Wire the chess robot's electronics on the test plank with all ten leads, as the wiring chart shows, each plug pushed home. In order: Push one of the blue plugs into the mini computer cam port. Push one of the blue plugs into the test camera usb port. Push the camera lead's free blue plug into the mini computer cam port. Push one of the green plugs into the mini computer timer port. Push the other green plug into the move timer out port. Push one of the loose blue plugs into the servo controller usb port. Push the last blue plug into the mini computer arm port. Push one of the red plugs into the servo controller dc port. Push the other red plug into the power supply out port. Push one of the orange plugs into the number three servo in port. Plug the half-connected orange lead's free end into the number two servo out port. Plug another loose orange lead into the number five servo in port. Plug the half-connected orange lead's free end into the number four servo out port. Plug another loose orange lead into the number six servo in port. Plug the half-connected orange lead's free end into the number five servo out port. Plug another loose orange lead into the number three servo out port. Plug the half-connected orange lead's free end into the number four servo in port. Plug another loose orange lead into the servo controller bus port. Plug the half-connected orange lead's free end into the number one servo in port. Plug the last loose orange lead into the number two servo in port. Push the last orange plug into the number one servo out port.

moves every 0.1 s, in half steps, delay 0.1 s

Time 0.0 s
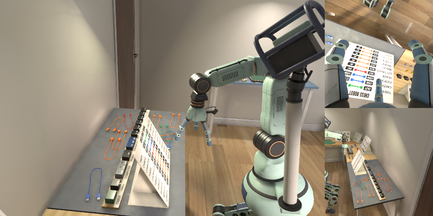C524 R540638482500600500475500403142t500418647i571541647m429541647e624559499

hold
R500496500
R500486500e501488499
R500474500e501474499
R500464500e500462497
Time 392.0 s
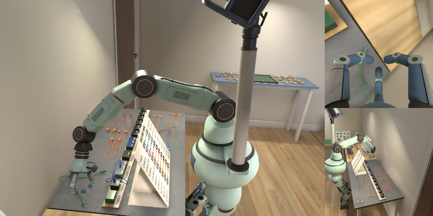C524 R414690440495585447410473466026t500479632i518510633m482510633e482581483

B500510500
hold
hold
hold
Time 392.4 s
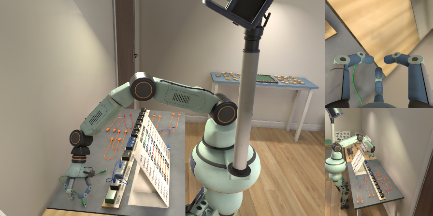C524 R413690436495585447410473466026t500479632i518510633m482510633e481581481

hold
hold
hold
hold
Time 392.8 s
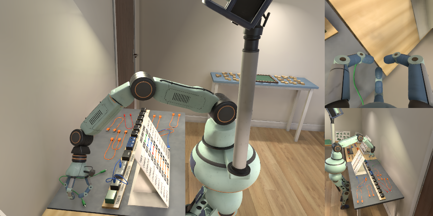C524 R413690437495585447410473466026t500479632i518510633m482510633e481581481

R510502516502482500500
R521504530504464499500
R527506535501452498500
R525508535499444496500
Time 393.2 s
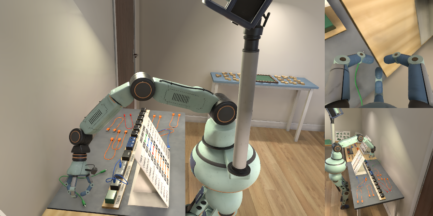C524 R417691441504586448417474450026t500479632i518511633m481510633e480584483

R525512537499438496500
R525520535497442495500
R518536525495460495500
R507546511498480499500
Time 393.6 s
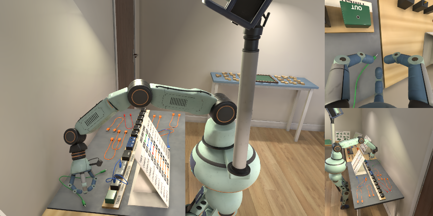C524 R423694449527584454445475421026t500479632i518511633m481510633e477596485

R502532501500492500500
hold
hold
hold
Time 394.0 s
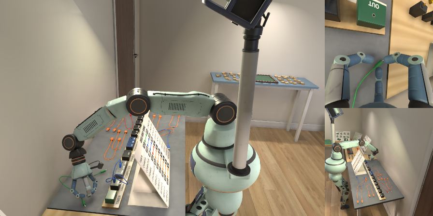C524 R423700449530584455449474418026t500479632i518511633m481510633e477601485

R484508485
R473516473
R480526478
R491526488
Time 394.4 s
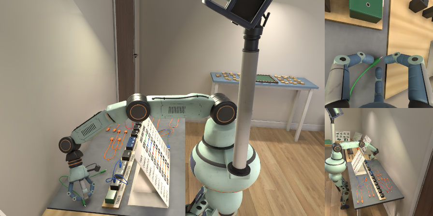C524 R420703446531584455449475418026t500479632i518511633m481510633e477610483

R497524497
R498520500
R498512500
hold
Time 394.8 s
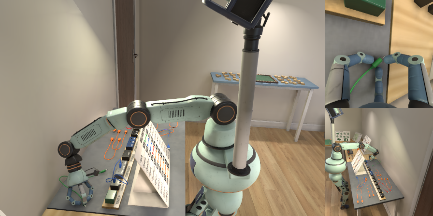C524 R419706445530584455449474418025t500479632i518511633m483510632e477615483

hold
hold
R501504498t500505500i495497500m503498501
hold
R502506500t500505500m503498501
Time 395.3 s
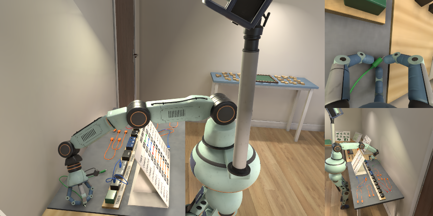C524 R419706445530584455449474418021t500481633i516509633m484510632e477614483

R502506500t500504500i495497499m503497500
Rt500504500i495497499m503496500
R504506499t500504500i498499500m503496500
Rt500499500i501500500m503497500
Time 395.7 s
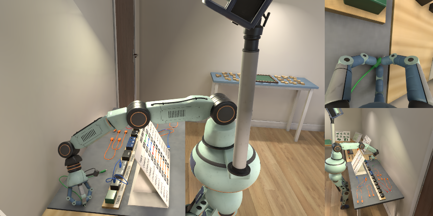C524 R419707445530584455449474418011t500486633i512507632m488508632e477615483

Rt500501499i498498499m501498499
Rt500503498i495497497m503496497
hold
hold
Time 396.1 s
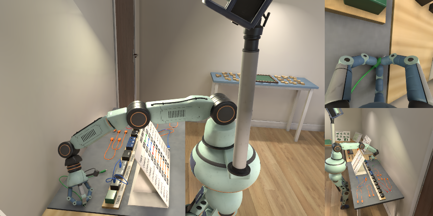C524 R419707445530584455449474418010t500487632i511506631m489508633e477615483

Rt500503498m504496497
Rt500504497m505495495
hold
Rt500505496i497499499m506494494
